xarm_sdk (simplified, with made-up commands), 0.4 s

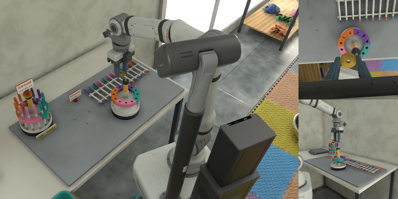R 411 157 255, 0 1 -100, 42 -91 -1, 35. Base. Camera -465 499 1033, 62 -35 -70, -43 -90 6
arm.set_servo_cartesian([410.5, 157.1, 255.4, -179.7, 0.0, 25.1])
arm.set_gripper_position(268)
base.move(0.0, 0.0, 0.0)

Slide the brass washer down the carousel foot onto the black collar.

arm.set_servo_cartesian([414.8, 134.5, 240.8, -180.1, 0.1, 25.1])
arm.set_gripper_position(235)
